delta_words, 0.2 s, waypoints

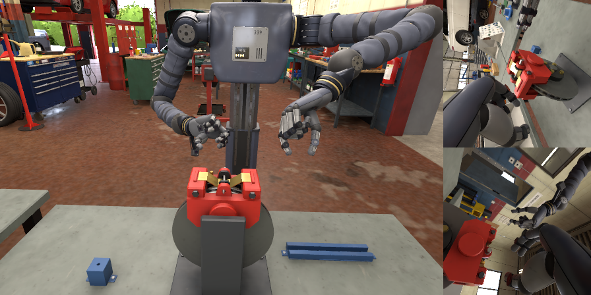R -27 269 637, -2 1 -100, 97 -26 -2, 36, tips 15 22 125, 24 73 125, 7 72 125, -10 40 66, -22 40 58. L 177 229 522, -1 82 -57, 100 0 -2, 20, tips 15 -22 124, 15 -71 126, 6 -43 74, -10 -40 66, -21 -39 60. Base. Camera 568, 1 40 92, 100 -2 0

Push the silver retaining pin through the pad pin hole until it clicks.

R left 8 up 5 away 8 tipaway 0 open 1t500499500i500500500m500500500r499500499l500500501 L right 1 near 1t500500500i500500500m500500500r500500499l500500500 B500500500
